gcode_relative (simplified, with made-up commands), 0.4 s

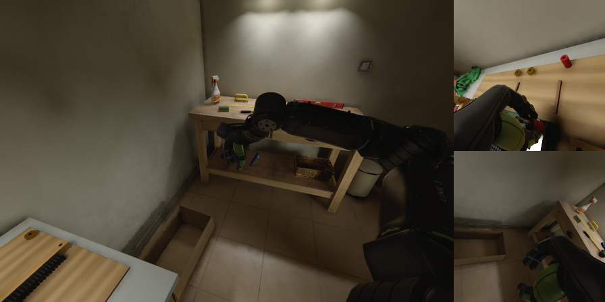R 467 -284 262, -1 0 -100, 100 0 -1, 30, tips 15 24 124, 24 69 125, 6 69 125, -10 40 66, -21 39 59. L 432 505 75, -4 1 -100, -9 -100 0, 15, tips 15 -29 124, 24 -59 126, 6 -59 125, -10 -43 56, -22 -41 51. Base. Camera 100 -44 588, 73 -42 -54, -50 -87 0

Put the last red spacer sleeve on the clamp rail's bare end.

T1 G91 G1 X0.0 Y0.0 Z0.0 A0.0 B0.0 C0.0 S30.1
T2 G91 G1 X0.5 Y0.6 Z25.5 A0.0 B0.1 C-0.3 S32.8
T2 M100 (thumb) -0.1 4.6 0.1
T2 M100 (index) -0.1 -10.0 0.1
T2 M100 (middle) 0.2 -10.1 0.1
T2 M100 (ring) 0.2 2.3 5.4
T2 M100 (little) 0.0 1.6 5.1
